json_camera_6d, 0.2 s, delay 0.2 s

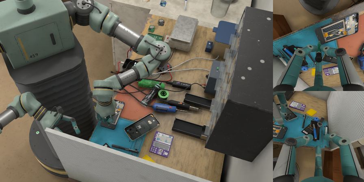R -266 192 1228, 77 61 20, -51 77 -37, 36, tips 0 -26 146, 23 13 147, -22 12 146. L -132 128 1334, -1 58 81, 16 -80 57, 6, tips 0 14 146, 10 -5 147, -8 -3 146. Base. Camera 1259, 1 -58 -82
{"right": {"position": [-0.266, 0.192, 1.228], "rotation": [0.381, -0.184, -0.906, -0.512, 0.774, -0.373], "gripper": 0.036, "thumb": [0.000, -0.026, 0.146], "index": [0.023, 0.013, 0.147], "middle": [-0.022, 0.012, 0.146]}, "left": {"position": [-0.132, 0.128, 1.334], "rotation": [-0.987, -0.138, 0.084, 0.161, -0.803, 0.574], "gripper": 0.006, "thumb": [0.000, 0.014, 0.146], "index": [0.010, -0.005, 0.147], "middle": [-0.008, -0.003, 0.146]}, "base": [0.000, 0.000, 0.000]}

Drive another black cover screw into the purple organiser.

{"right": {"position": [-0.266, 0.192, 1.228], "rotation": [0.382, -0.184, -0.906, -0.512, 0.774, -0.373], "gripper": 0.036, "thumb": [0.000, -0.025, 0.146], "index": [0.022, 0.013, 0.146], "middle": [-0.022, 0.012, 0.146]}, "left": {"position": [-0.128, 0.130, 1.336], "rotation": [-0.619, 0.637, -0.460, -0.786, -0.510, 0.350], "gripper": 0.034, "thumb": [0.000, -0.020, 0.122], "index": [-0.021, 0.018, 0.118], "middle": [0.021, 0.019, 0.118]}, "base": [0.000, 0.000, 0.000]}
